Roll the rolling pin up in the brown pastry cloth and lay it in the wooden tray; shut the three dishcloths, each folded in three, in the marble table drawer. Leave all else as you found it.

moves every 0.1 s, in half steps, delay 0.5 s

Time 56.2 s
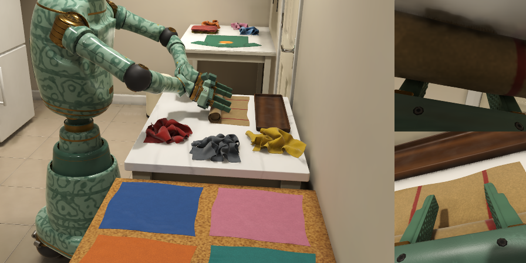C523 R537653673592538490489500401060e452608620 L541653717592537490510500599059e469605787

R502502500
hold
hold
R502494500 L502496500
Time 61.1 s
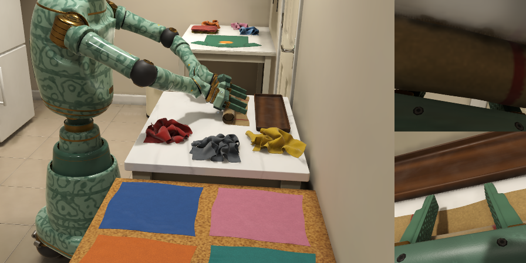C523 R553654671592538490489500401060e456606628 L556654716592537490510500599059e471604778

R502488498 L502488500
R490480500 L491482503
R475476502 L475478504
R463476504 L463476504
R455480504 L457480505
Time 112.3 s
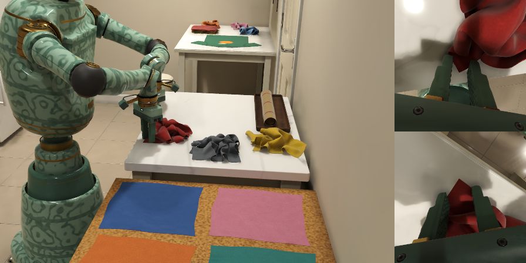C523 R461660606501600500437500577030e427588544 L461659640499599485459486410009e460606721

L500500500
hold
hold
hold
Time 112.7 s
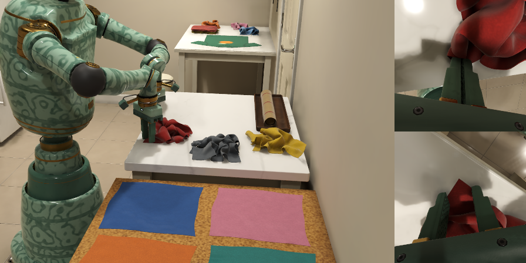C523 R461660606501600500437500577030e427588544 L461659640499599485459486410002e460606721

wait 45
R500500502
R500502502
R498504500
R498504500
R500504500
R500506500
hold
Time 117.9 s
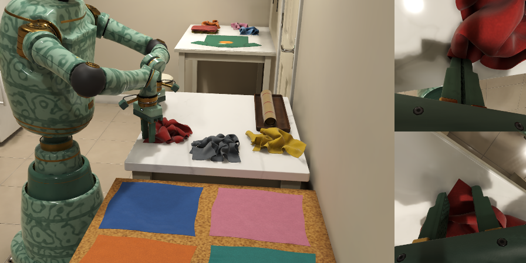C523 R461660606501600500437500577030e428588544 L461659640499599485459486410002e460606721

hold
R498506500500500500496
R498504500
hold
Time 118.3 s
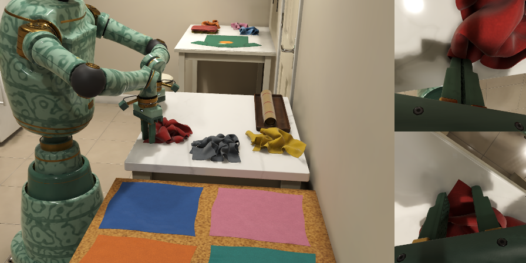C523 R461661606501600500436500577030e428589545 L461659640499599485459486410002e460606721

hold
hold
hold
hold
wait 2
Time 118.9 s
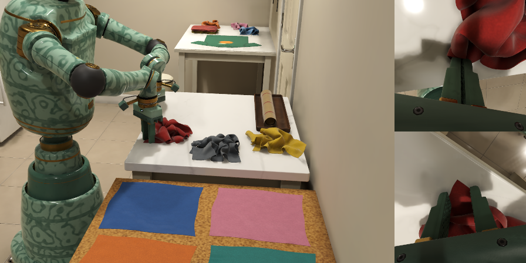C523 R461661606501600500437500577027e427589544 L461659640499599485459486410002e460606721

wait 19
R500506500
hold
R498504500
hold
hold
hold
hold
hold
hold
hold
hold
hold
hold
hold
R498506500
hold
R498504500
hold
hold
hold
hold
hold
R498506500500500502495
hold
R500504500
hold
R498504500500500500496
hold
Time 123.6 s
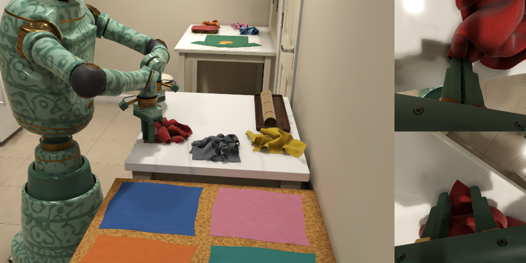C523 R461661606501600500437500577026e427589544 L461659640499599485459486410002e460606721

hold
hold
R498506498500500500496
hold
R498504500498500500497
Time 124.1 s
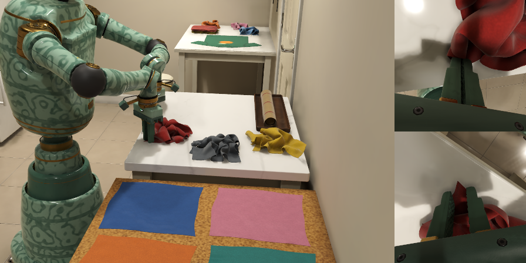C523 R461661607500600500437500577018e428589545 L461659640499599485459486410002e460606721

hold
R500504500500500502497
hold
R498506500500500500503
hold
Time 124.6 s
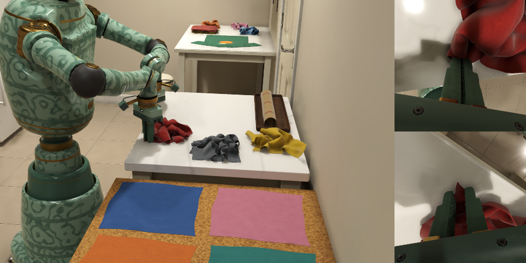C523 R461661607501600501437500577014e427589544 L461659640499599485459486410002e460606721

R498504500500500500497
hold
hold
R498504498500500500505
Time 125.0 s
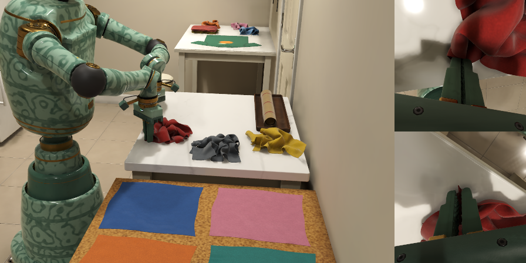C523 R461661607500600500437500577006e428589545 L461659640499599485459486410002e460606721

R498504498500500500495
R498506500
hold
R498504500
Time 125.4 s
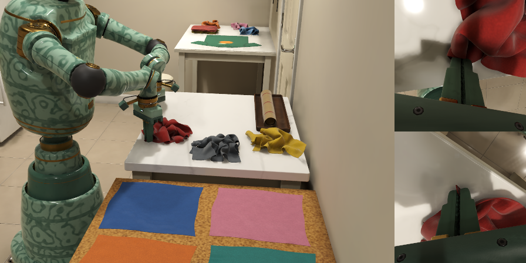C523 R461661607501600500437500577003e428589545 L461659640499599485459486410002e460606721

hold
hold
hold
hold
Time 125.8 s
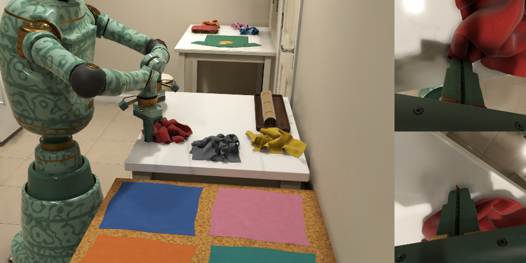C523 R461661606501600501437500577002e427589544 L461659640499599485459486410002e460606721

R498490500 L499484506502506498500
R496472499500500502500 L500468512504514499500
R496452499 L501454518507518497500
R498442502498502502500 L502446525509522497500
R501442506 L507446530509524497500e512462514
R506446509 L512448535506522499500
R512446514 L515450539506522499500
R513448519 L517452540506522499500
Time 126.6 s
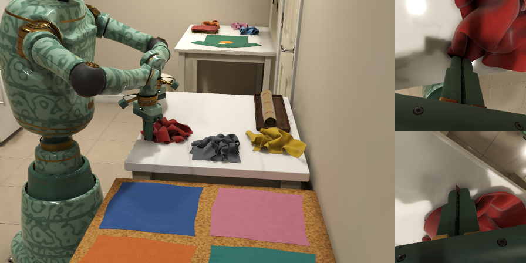C523 R461658606500600500437500577002e427587544 L461656642499599487455488412002e461604722

R513450521 L519452540506522499500
R515452521 L521452540508520499500
R517450521 L523452541509520497500
R517450521500500498500 L521450540505518497500
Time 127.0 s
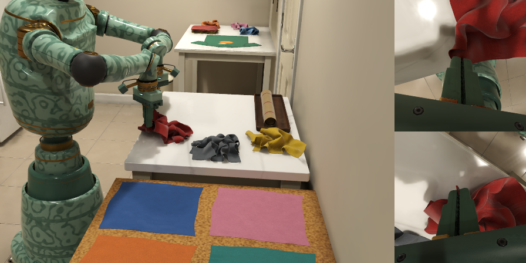C523 R461646607500600500437500578002e429580544 L463644648499600493440493420002e464595725

R517450521499500496500 L520452538503510496500e497472530
R519450522499500494500 L522450536501502494500e495472528
R519450522499500494500 L522450534501500492500
R521450522499500492500 L522450534499500492500
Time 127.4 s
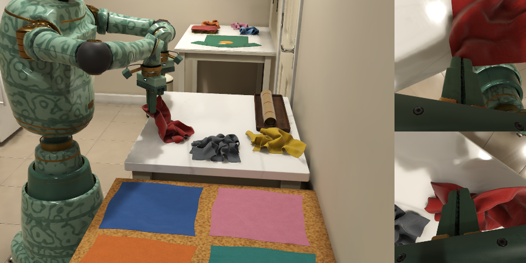C523 R464635612499600500437500578002e432573548 L467634657499600497428498431002e465586731

R521450522499500492500 L522450536499500494500
R522450524499500492500 L522450536499500494500
R522450524499500494500 L524450535499500492500
R524452525499500494500 L522450534501500492500
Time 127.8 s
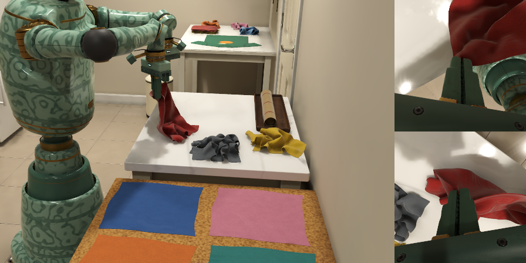C523 R469623616502600499437502578002e435565552 L472623666503600500422502437002e465579737

R526452527499500492500 L522450534501498494500e490476523
R524452527499500492500 L525452533499500494500
R522454524499500494500 L523454530499500494500
R521460522499500494500 L519458528501500494500
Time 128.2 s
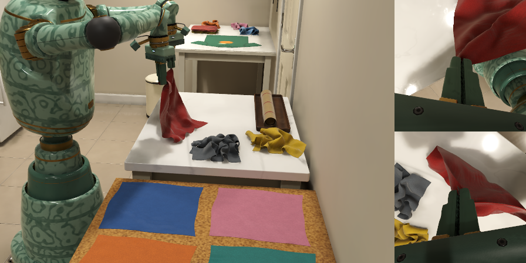C523 R474612621508600499437506578002e438558557 L478612673508600499422506437002e463571745

R517470517499500494500 L515468521501500494500
R512478512 L510478514
R505488507 L505488507
R502496502500500498500 L502496502
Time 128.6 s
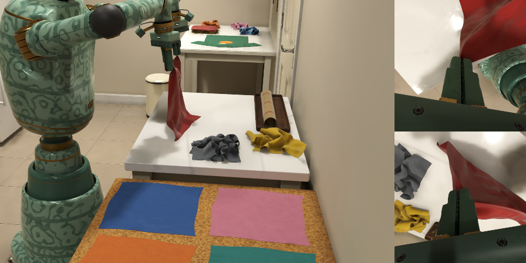C523 R479602627513599498438509578002e440551564 L483601681513599498423509437002e461566750

hold
hold
hold
hold
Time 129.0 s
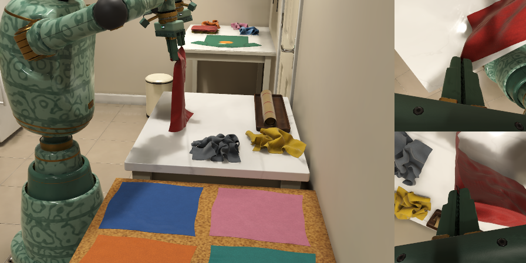C523 R483595631516599498438512578002e441547569 L487594686517599498423512437002e459562753

hold
hold
hold
hold
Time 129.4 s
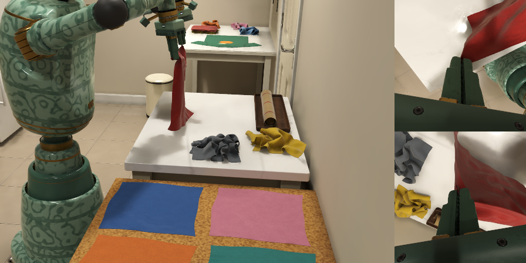C523 R484594631517599498438512578002e441547569 L487593686517599499423512437002e459561753

hold
hold
hold
hold
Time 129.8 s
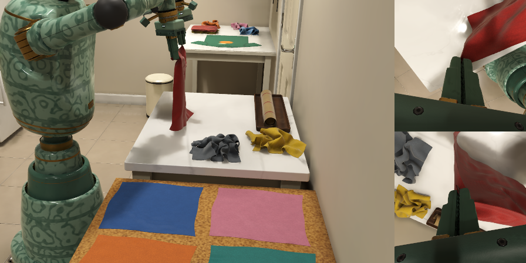C523 R484594631517599498438512578002e441547569 L487593686517599499423512437002e459561753

hold
hold
hold
R509492494499500494500 L510494500499500494500
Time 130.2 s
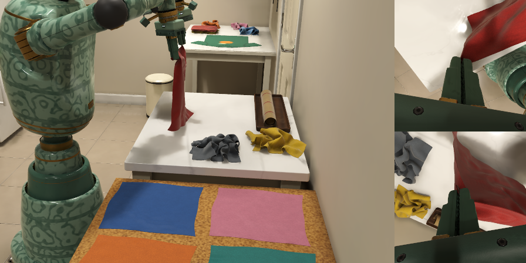C523 R484594631517599498438512578002e441547569 L487593686517599499423512437002e459561753

R522486488500500488500 L523488498498500487500
R534480482499500482500 L533482496497500481500
R541476477498500477500 L541478495498500477500
R543474477496500475500 L545476498498500475500
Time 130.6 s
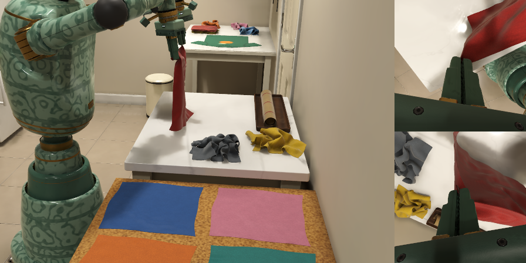C523 R484594631517599498438512578002e441547569 L487593686517599499423512437002e459561753

R543474477496500475500e498512487 L547474498498500475500e508520489
R541474477498500477500 L543476497498498477500e508522489
R538478478498500479500 L539480499500498480500e505516493
R528482481497502483500 L530482501501500482500e503510496
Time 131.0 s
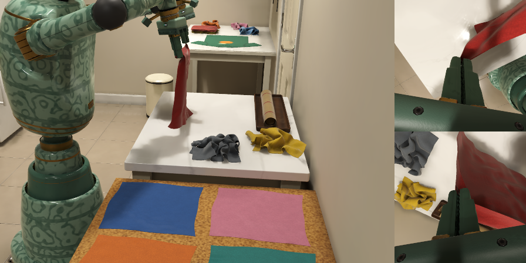C523 R488592629525597497439518578002e440547567 L492591685525597497424518437002e459562753

R519486485498502487500 L522486504500500486500e500504502
R510492490497502493500 Le500502502
hold
hold
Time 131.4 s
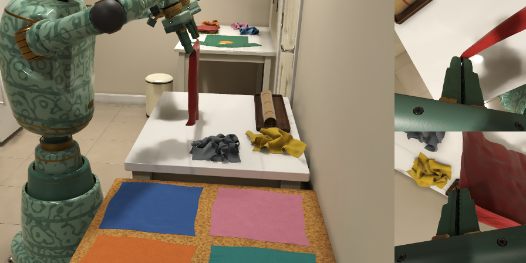C523 R498586624542591496443529577002e439549565 L502586684541591495429529436002e460565750

hold
hold
hold
B502501500
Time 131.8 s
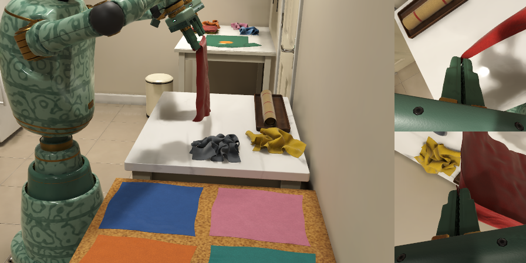C523 R502583622550587496446534577002e439550563 L507583683550586493431535436002e461567750

B505504500
B509509501
B514512501
B517515500
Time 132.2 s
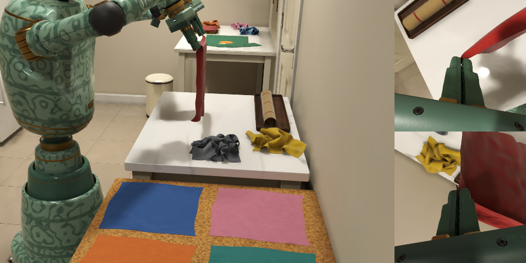C523 R502583622550587496446535576002e439550563 L507583683550586493431535436002e461567750

B519516500
R499500492 L501500506 B520517501
B520517501
B519517500
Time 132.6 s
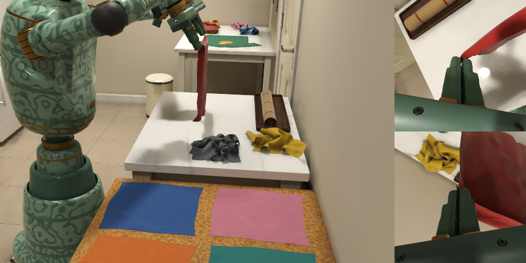C523 R504583624550587496446535576002e442550565 L509583684550586493431535436002e463567751

B517515500
B513511501
B509508501
hold
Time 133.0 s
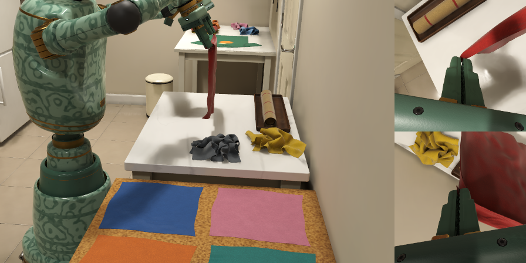C523 R514583630550587496445535576002e451550571 L518583691550586493431535436002e472567758

hold
hold
hold
hold
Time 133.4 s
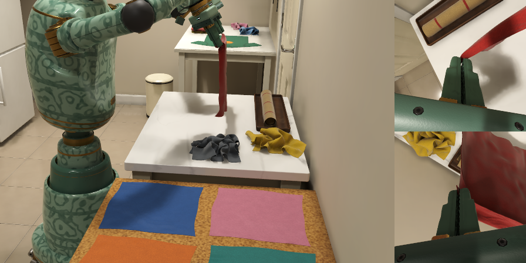C523 R522584636550587496445535576002e459550577 L526584697550586493431535436002e480567763

hold
hold
R498498500500500500500 L498498500500500500500
hold
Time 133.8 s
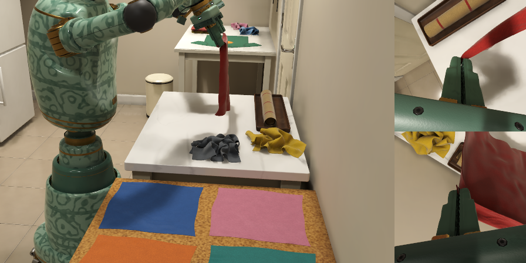C523 R523583637550587496445535576002e460550578 L527583698550586493432535436002e481567764

hold
R503502496498502500500 L504502501
R509504495 L511504498504498501500
R517506497498504500500 L519506495
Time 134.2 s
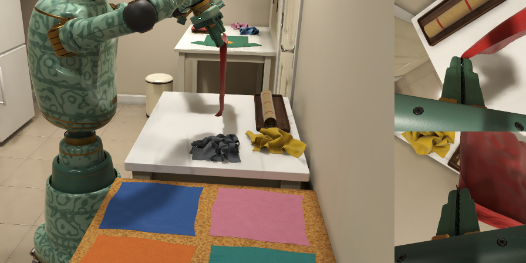C523 R523583637550587496445535576002e460550578 L527583698550586493432535436002e481567764

R521506498 L523508494504498501500
R523508498498502500500 L523508496
R523508498 L525506498
R523508498 L525506498
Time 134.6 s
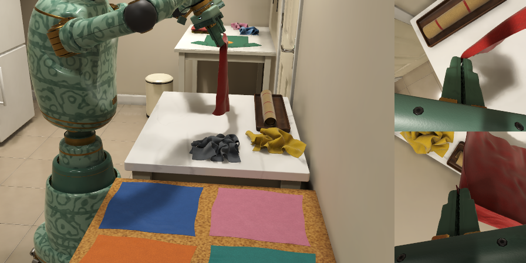C523 R523583637550587497445534576002e460551578 L527583697550586492431534436002e481568764

R525508498 L525508498
R527508499 L525508498
R525508498 L525508498
R525506496 L527508499
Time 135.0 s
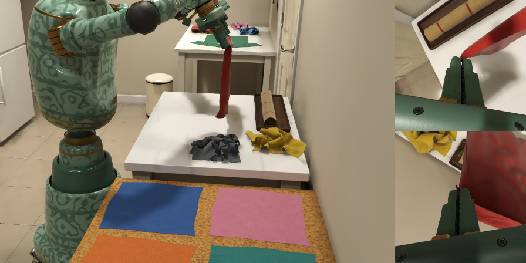C523 R528585637550587495446535577002e462552580 L532585695549587495432535436002e483569760

R527506497 L527508499
R525506498 L522506500
R521506496 L520506501
R517504497 L516504501
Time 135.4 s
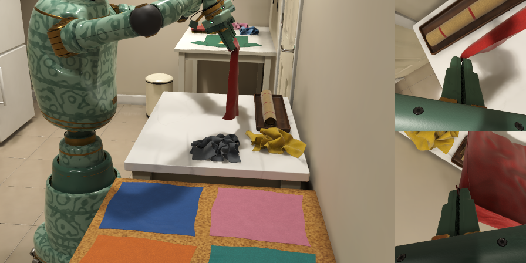C523 R534587637550587495446535577002e464554583 L538587695549587495432535436002e484571757

R513502498 L512502500
hold
hold
R498498498
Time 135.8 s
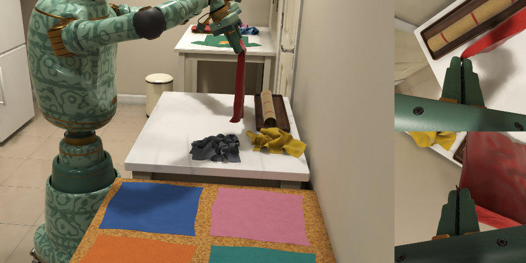C523 R540589636549587495446535577002e466557586 L544589694549587495432535436002e485573754

hold
hold
hold
hold
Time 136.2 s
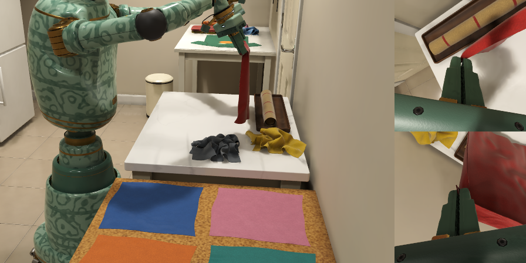C523 R543590636550587495446535577002e467558587 L547590694549587495432535436002e485574752

hold
R492510499500500502500 L496510501502500502500
R486522500499502504500 L489522504501500504500
R476526500499502508500 L477526504503500507500e499514508
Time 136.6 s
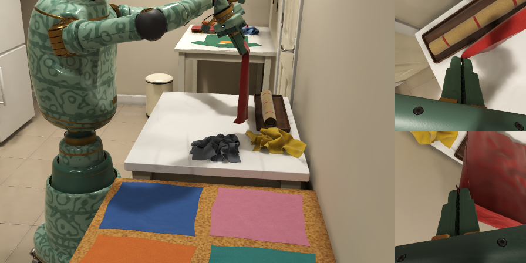C523 R543590635550587495446535577002e467558587 L547590694550587495432535436002e485574752

R465524500500500510500 L466522506503500509500e498510512
R455518500500500512500 L454518506502500511500
R447514503500500512500 L448516507502498513500
R446514505500502512500 L448514507502498513500
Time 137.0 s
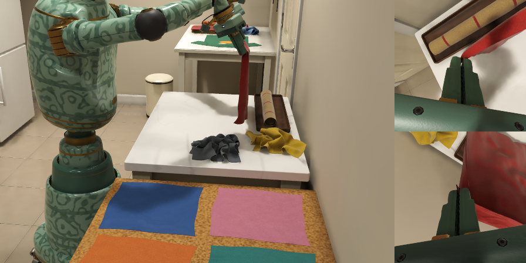C523 R542590636549587495446535577002e467558587 L547591694549587495431535436002e485574752

R453518502500502512500 L452516506502500513500
R457524503500500512500 L457524505502500513500
R459528503500500510500 L460528505502500511500
R461534501500500510500 L462534506502500511500
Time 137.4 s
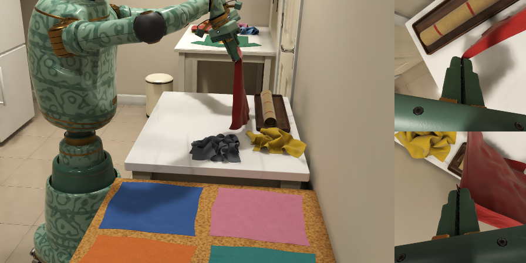C523 R536596636543590496444531577002e466559584 L540596695544590495429531437002e484576756

R463538502500500510500 L462536506500500510500
R465540502500500510500 L464540506502500511500
R465540502500500510500 L465542504502500511500e494522511
R465538502500502510500 L467538504501500508500e494522509
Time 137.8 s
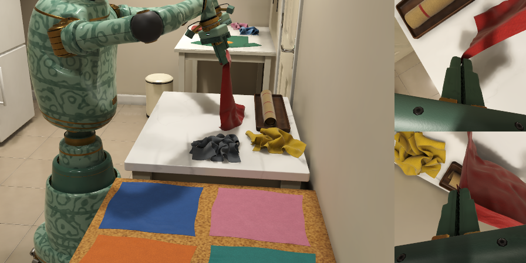C523 R525600637536593496442525577002e464558581 L530600696536593496427525437002e483575760

R463538502500502510500 L466538506501498508500e494518511
R465538502501500508500 L464538506503500509500e494518509
R465538502501500508500 L465538504503500509500
R465538502501500508500 L467538504503500509500
